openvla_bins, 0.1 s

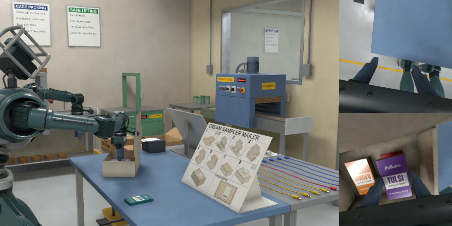R -242 229 1839, 1 99 12, -3 12 -99, 57. L -513 129 2076, 0 99 12, 45 11 -89, 74. Base. Camera 1327, -1 -99 -13

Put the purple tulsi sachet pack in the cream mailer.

128 135 129 128 128 128 125 128 128 128 128 128 128 171 128 128 128
